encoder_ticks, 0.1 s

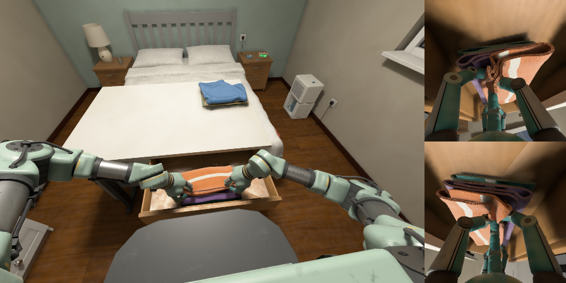R joints 34 44 -61 115 -151 80 64, 419 -134 775, 19 37 -91, -89 46 1, 2, tips 0 -8 145, 13 8 146, -4 1 146. L joints 77 31 -121 112 -147 47 118, 423 55 775, 18 -37 -91, 89 46 -1, 8, tips 0 -1 145, 20 -14 143, -4 -9 149. Torso joints 400. Base. Head -8 48. Camera 104 -11 1433, 66 -9 -74, -14 -99 0
2439,2547,1350,3352,332,2955,2780,2,0,-8,145,13,8,146,-4,1,146,2925,2398,676,3322,375,2587,3389,8,0,-1,145,20,-14,143,-4,-9,149,400,0,0,2048,1956,2593

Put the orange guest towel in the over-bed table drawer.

2442,2549,1348,3353,339,2964,2778,27,0,-24,146,26,14,147,-25,14,146,2926,2397,675,3322,391,2583,3383,29,0,27,147,26,-15,146,-25,-17,147,400,0,0,2048,1956,2593
